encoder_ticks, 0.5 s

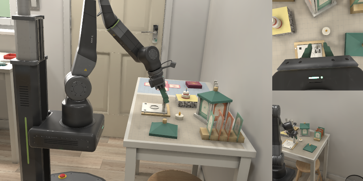R joints -19 16 118 -21 23 37, 470 41 79, 43 0 -90, -1 -100 0, 40. Torso joints 307. Base. Camera 377 -1236 517, -4 95 -30, 100 6 6
1837,2234,3395,1806,2305,2469,40,307,0,0,2048

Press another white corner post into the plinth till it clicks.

1826,2223,3200,1891,2510,2385,31,307,0,0,2048
